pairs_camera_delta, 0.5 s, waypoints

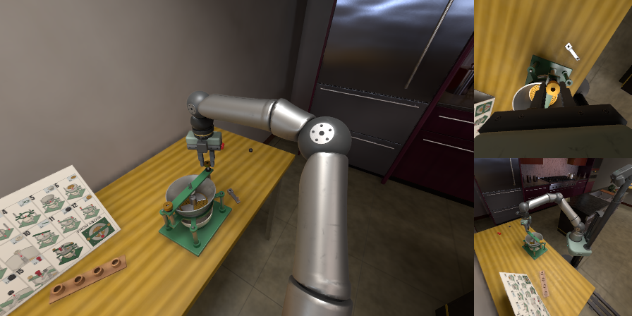R -107 17 740, 1 79 62, 100 4 -7, 27. Base. Camera 703, 0 -78 -62

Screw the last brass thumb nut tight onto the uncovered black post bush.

position x=+0 y=+9 z=+7 rotation rx=+0.1 ry=+8.8 rz=+7.6 grip=-26 | base forward=+0 left=+0 turn_left=+0.0
